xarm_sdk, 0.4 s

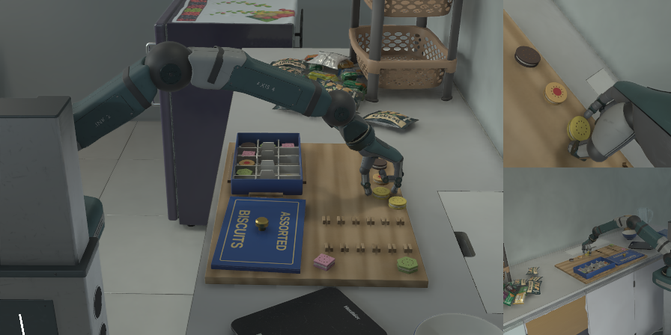R 187 -721 36, -1 0 -100, 17 -99 0, 27, tips 15 18 124, 15 77 125, 6 43 74. Base. Camera -1228 -470 783, 90 3 -44, 2 -100 -1
arm.set_servo_cartesian([187.1, -721.1, 36.2, 179.9, 0.7, 9.8])
arm.set_gripper_position(243)
arm.move_thumb(14.7, 17.6, 124.0)
arm.move_index(15.1, 76.8, 125.2)
arm.move_middle(6.2, 43.1, 73.6)
base.move(0.0, 0.0, 0.0)

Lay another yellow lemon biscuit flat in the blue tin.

arm.set_servo_cartesian([187.1, -721.2, 37.5, 179.9, 0.6, 9.9])
arm.set_gripper_position(156)
arm.move_thumb(14.8, 22.9, 124.2)
arm.move_index(15.1, 69.9, 125.3)
arm.move_middle(6.2, 43.2, 73.8)
